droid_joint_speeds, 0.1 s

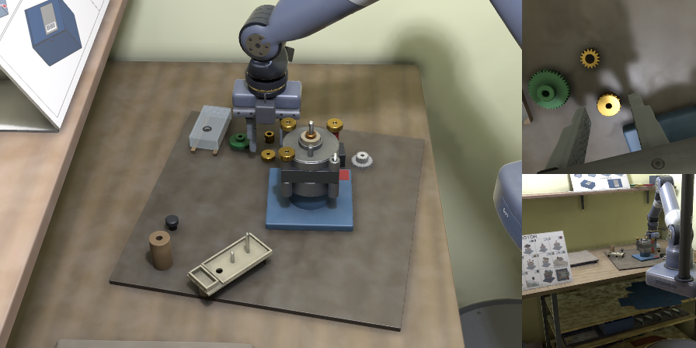R joints 38 53 75 0 53 -104, 472 -319 44, -1 0 -100, -92 40 0, 41. Torso joints 476. Camera 823 742 942, -23 -72 -65, -95 32 -2

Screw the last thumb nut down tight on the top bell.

[-0.01, 0.11, -0.02, 0.00, -0.09, 0.01, 0.62, 0.000]
